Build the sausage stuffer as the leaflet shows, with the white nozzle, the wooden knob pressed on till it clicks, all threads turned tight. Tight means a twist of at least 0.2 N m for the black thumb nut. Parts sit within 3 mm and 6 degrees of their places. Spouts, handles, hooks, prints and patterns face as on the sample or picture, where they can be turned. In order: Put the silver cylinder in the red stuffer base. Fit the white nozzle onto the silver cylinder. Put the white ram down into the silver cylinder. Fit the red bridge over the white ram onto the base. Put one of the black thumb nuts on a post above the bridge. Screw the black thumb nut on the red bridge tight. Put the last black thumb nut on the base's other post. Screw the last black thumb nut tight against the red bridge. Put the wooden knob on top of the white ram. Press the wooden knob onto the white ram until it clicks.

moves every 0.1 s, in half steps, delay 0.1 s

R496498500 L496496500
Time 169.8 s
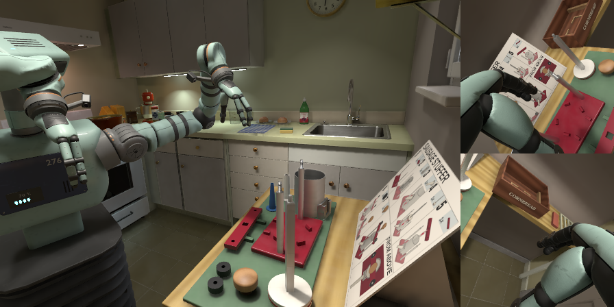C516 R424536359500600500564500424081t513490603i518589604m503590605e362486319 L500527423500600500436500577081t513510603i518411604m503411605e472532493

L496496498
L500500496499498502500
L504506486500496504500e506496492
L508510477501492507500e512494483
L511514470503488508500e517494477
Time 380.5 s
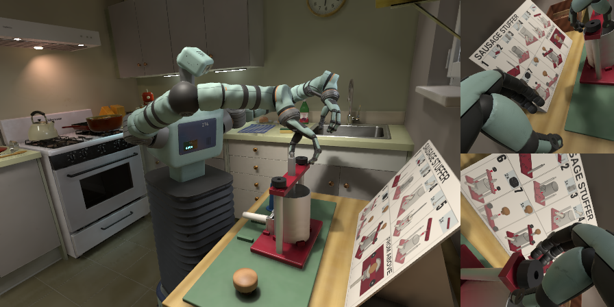C516 R548557421477590464585500448043t513512605i518568605m503567605e467510426 L585547477467594491474500596039t513487604i518435606m504435605e573522571

R495500506469462515500e503496503
R495500506467462514500
R496500505469466510500
R496500505473468507500t500501500m501499500
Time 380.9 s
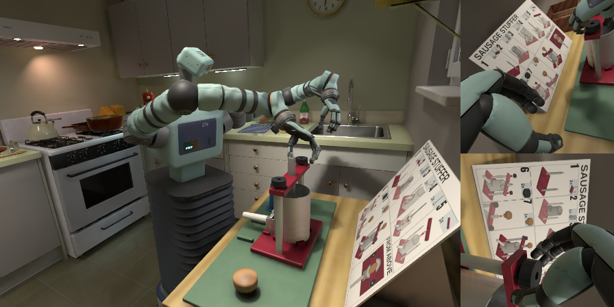C516 R548557422483576437597500474043t513512605i518568605m503567605e466508426 L585547477467594491474500596039t513487604i518435606m504435605e573522571

R494500504478476505500t500503500i500498500
R494500504486484502500t500510498i500493499m500496499
R495500502493492501500t500504500i500497500m500498500
Rt500499500i500499500m500499500
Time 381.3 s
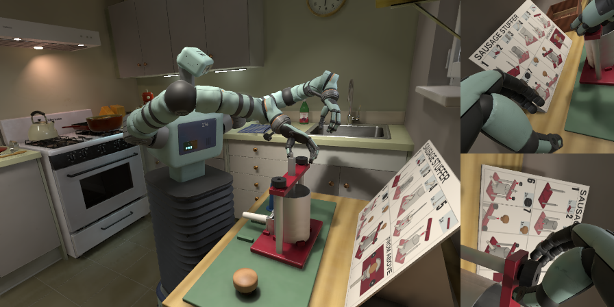C516 R548557422490567427599501487034t513517604i518563605m503564605e465509424 L585547477467594491474500596039t513487604i518435606m504435605e573522571

R497496501i500502500m500501500
R497496501500500500500
Rt499500500i500500501m500499500
R496496498t500503500i500498500
Rt500510499i500494500m500497500
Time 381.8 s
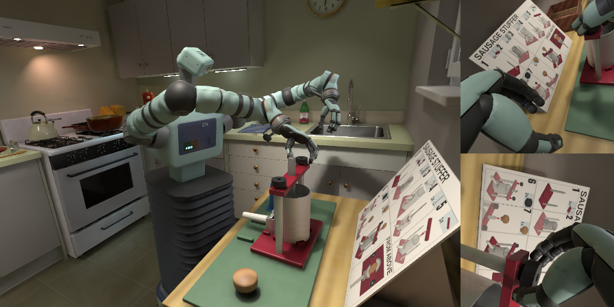C516 R548557422490567426599501487037t513515604i518564606m503564605e465509424 L585547477467594491474500596039t513487604i518435606m504435605e573522571

R498496499t500505500i500495500m500495500
Rt500501500i500495500m500495500
Rt500499500i500501500m500495500
Rt500501500i500498500m500498500
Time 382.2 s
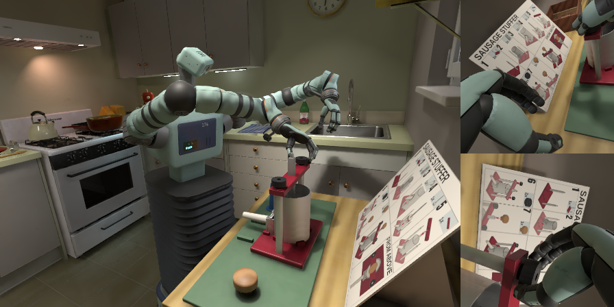C516 R548557422490567426599501487031t513517605i518561606m503560605e465509424 L585547477467594491474500596039t513487604i518435606m504435605e573522571

Rt501519495i499488497m500496498
Rt503535487i499477492m500491496
Rt505543479i499472488m500487494
Rt505541480m500487495
R498496499498512499500t505541480m501486495
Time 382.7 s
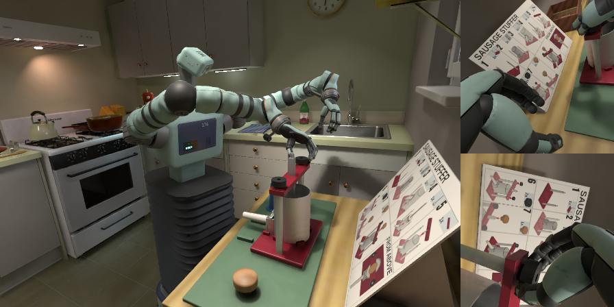C516 R548557422490567427599501487026t513519604i518558605m503558604e465509424 L585547477467594491474500596039t513487604i518435606m504435605e573522571

R501496498498530499500
R503496497500542500500t504537483i498475491m501488496
R502496496500548500500t504534486i498479493m500490497
R501494498498548499500t505530489i500483495m500492498
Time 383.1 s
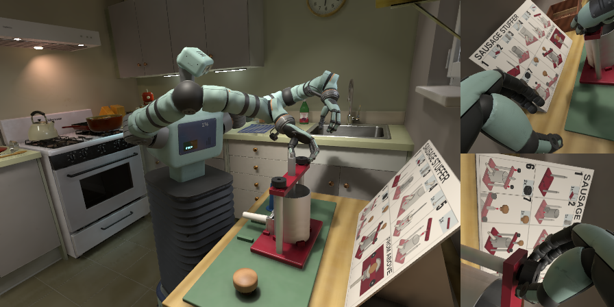C516 R549558421473567431594501465026t511518604i515557605m504557604e472510433 L585547477467594491474500596039t513487604i518435606m504435605e573522571

R500494500498546499500t506526492i503485496m500494499
R499494502500532500500t506522494i501487497m500496499
R498494504500514500500t506519495i500490498m500497499
Rt506517496i499492498m500498499
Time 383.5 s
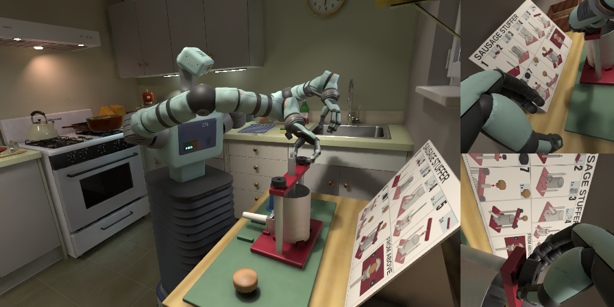C516 R549557421457567440581500442027t510518605i518557605m504557605e478512441 L585547476467594491474500596039t513487604i518435606m504435605e573522571

Rt507516496i499493498
Rt507517496i499491498
Rt507523493i499488497m500495498e507514503
R497498501t506530490i499483495m500492497e508530493
